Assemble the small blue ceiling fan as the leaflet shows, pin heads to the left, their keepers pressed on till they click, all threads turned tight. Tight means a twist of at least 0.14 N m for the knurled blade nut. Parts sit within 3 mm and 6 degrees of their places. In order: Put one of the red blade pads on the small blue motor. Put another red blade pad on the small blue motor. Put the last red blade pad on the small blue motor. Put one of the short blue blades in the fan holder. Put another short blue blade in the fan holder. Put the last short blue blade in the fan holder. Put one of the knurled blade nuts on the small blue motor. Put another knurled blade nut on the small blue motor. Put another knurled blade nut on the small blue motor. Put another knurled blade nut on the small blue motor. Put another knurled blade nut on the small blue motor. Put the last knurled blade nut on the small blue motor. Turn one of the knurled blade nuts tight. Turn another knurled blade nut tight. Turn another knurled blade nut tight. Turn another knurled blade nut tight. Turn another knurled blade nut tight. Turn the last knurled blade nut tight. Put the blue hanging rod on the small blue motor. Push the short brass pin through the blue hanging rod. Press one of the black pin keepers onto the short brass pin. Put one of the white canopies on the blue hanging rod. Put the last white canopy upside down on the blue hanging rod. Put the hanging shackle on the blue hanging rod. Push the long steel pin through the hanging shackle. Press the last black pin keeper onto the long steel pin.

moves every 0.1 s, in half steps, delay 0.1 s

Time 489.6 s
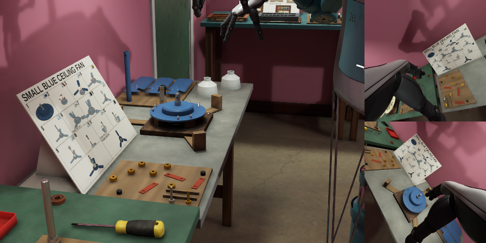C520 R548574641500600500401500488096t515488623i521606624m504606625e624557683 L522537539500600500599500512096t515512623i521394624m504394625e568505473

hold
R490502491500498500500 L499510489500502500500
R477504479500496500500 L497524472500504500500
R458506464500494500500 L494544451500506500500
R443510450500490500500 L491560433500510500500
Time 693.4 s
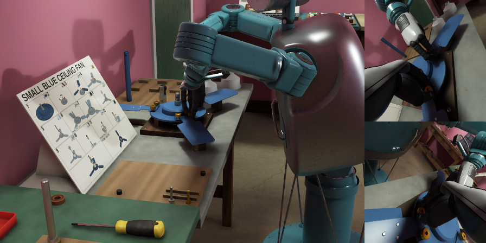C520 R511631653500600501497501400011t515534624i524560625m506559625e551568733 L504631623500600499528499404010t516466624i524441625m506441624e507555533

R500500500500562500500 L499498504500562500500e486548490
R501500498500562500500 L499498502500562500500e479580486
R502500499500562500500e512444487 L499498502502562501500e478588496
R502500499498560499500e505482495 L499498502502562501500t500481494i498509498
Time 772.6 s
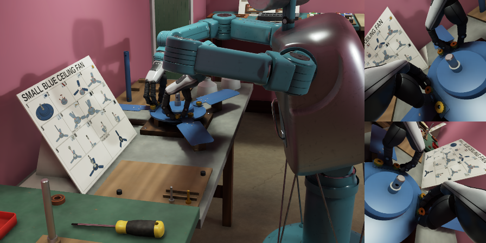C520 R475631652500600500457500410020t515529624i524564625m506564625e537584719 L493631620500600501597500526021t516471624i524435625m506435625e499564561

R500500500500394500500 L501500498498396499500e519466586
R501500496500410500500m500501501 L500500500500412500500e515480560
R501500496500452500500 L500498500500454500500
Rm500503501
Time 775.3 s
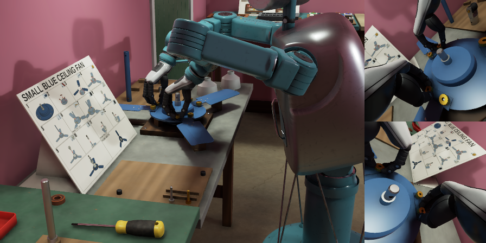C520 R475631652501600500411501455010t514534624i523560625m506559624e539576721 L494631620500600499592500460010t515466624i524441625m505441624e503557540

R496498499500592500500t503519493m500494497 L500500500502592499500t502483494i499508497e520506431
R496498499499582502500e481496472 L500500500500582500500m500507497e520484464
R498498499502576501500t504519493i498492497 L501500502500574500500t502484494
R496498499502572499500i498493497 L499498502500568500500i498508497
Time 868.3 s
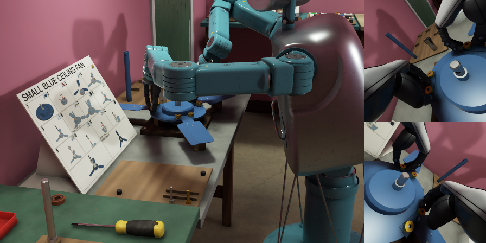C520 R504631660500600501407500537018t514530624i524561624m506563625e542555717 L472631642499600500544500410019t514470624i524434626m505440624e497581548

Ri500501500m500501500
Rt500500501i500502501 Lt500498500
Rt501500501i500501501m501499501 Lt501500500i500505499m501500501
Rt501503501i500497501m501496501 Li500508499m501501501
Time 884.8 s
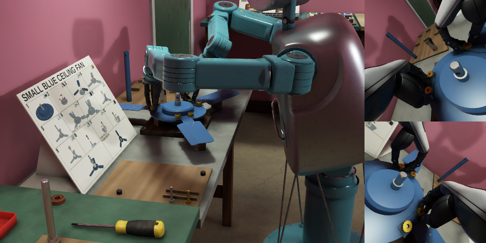C520 R504631661499600500421499562003t506538622i524558625m506555623e536567715 L472631641500600500517500401020t516471624i524436626m506436625e497580549

Rt510504500i499496499m500500501 L500500500500508500500
Rt510503500m500501500 L500500500t499500500
R500500494501500498500t510501501i499497499m500501500
Rt510500501i500498499m500502500 L500500500500500500500
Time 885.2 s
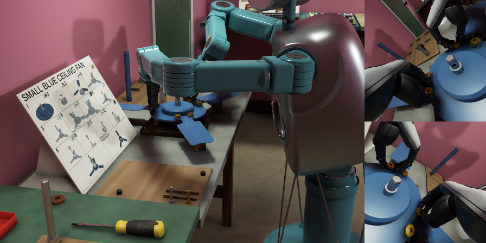C520 R504631661499600500424499565004t506538622i524558626m506556624e536567714 L472631642500600500514500401021t515471624i524436626m506436625e497580549

Rt509499501
Rt509499501i500498499m500502501 L498500499500498500500
R498500493501496498500t509497501i499501500m500504501 L499500498500496500500
R498502493501488498500t508494502i500504500m500506501 L499500498500488500500
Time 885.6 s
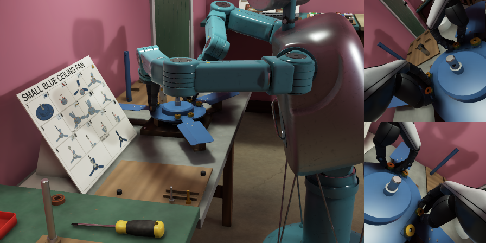C520 R504631661500600500424499565008t507536623i524559625m506558624e535567714 L472631642500600500514500401021t515471624i524436626m506436625e497580549

R498502493498476499500t508494502i500505500m500506501 L499502498500478500500
R499502498498460499500t507497501i500504500e522494533 L500502500500460500500
R501500502501438498500 L502500501498438499500
R501500502501424498500t503499500 L502500501500424500500
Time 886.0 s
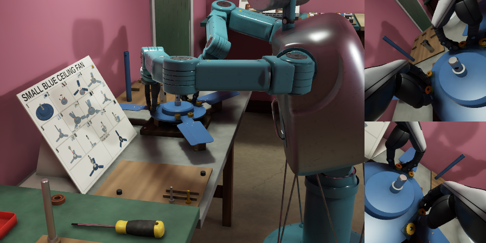C520 R504631660500600500411500545020t515529625i524564625m506564626e540566720 L472631641500600500536500407020t515471624i524436625m506436625e497576549

R502500501500418500500t500500499e555504564 L499500502500420500500
R502502501500418500500t499500500 L499500502500418500500
R500500500498418499500t498500500 L500500500500418500500
R499500502498436499500 L500500500502436501500e500488546
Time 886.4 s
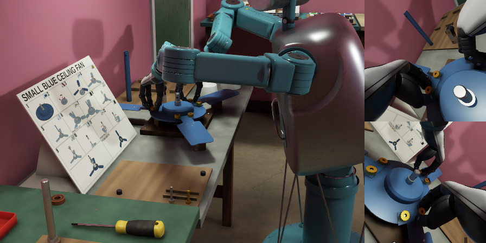C520 R504631660500600501401500487021t516529624i524565625m506564626e551568733 L472631641500600500582500443020t515471624i524436625m506436625e497572556

R499500502498468501500 L500500500502468501500
L500500500500490500500
R501500498
hold
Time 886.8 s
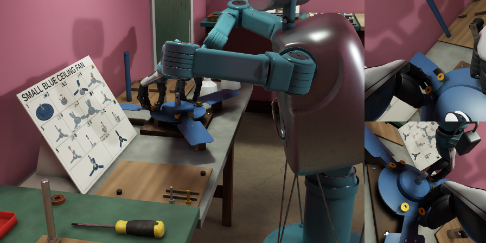C520 R504631660499600500406499466021t515529625i524565625m506564626e554569736 L472631641500600500593500462020t515471624i524436626m506436625e497571559

hold
hold
hold
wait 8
Rt500501500i500499500m500499500
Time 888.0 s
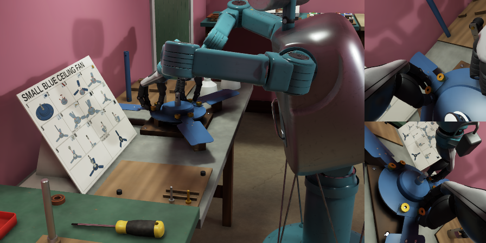C520 R504631660500600500406499466021t515529625i524565625m506564626e554569736 L472631641500600500593500462020t515471624i524436625m506436625e497571559

Rt500505500i500495500m500494500
Rt500505500i500495500
Rt500503500i500497500m500498500
Rt501507498i499498499m500498498
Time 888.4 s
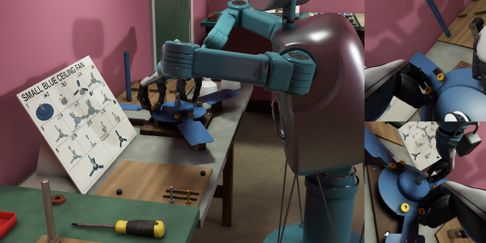C520 R504631660500600500406500466012t515533624i524560625m506560625e554569736 L472631641500600500593500462020t515471624i524436626m506436625e497571559

Rt501515495i499494498m500495497
Rt502517494i499493497m499493496
Ri499493497
R499498498500502500500t502516494i498493497m500493497 L500500500500502500500
R499498498500506500500t502518493i498492497m500493497 L500500500500506500500
R498498499500512500500t502520492i498491497m500492496 L500500500500512500500
R498498499500530500500t503521492m500491496 L500500500500530500500
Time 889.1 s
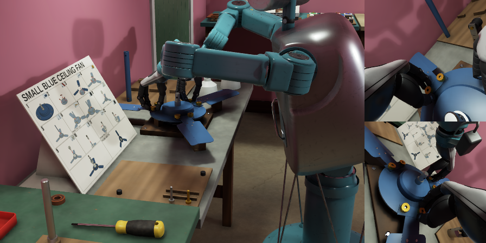C520 R504631660500600500405500469010t515534624i523560625m506559624e553569735 L472631641500600500591500459020t515471624i524436625m506436625e497571558

R498498499500556500500t503522492i498489497m500490496e462490463 L499500498500556500500
R498498499502576501500 L499500498500574500500
R500498500502586501500e439486434 L500500500500584500500
R500500500500588500500t508519493i499492497m499491496 L500500500500586500500
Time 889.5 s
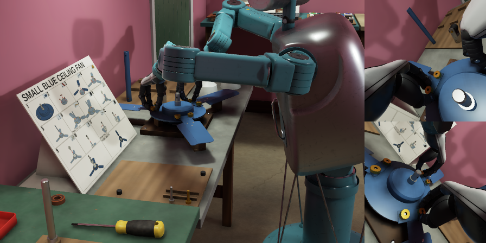C520 R504631660500600500401500512010t510534623i523559625m507560625e543567725 L472631641500600500566500425020t515471624i524436626m506436625e497574550

R500500500500586500500t510517494i499494497m498491496 L498500499500586500500
R501498498500572500500t511514496i499495498m499493497e459500437 L498500499502574501500
R500498500500542500500t512513496m499494498 L499500502502542499500
Rm500493497 L502500501500514500500
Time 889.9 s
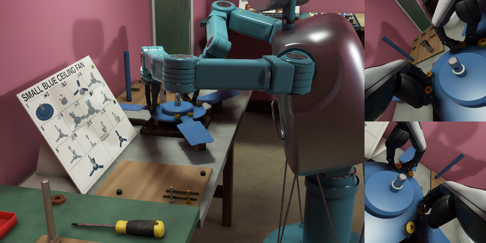C520 R504631659500600500422500562010t511534624i524558625m506560625e535567714 L472631641500600500516500401020t515471624i524436626m506436625e497579549

L502500501
hold
Rt506509498i499496499m499495498
R499500502501498498500t501502500i500499500m500499500 L500500500500496500500
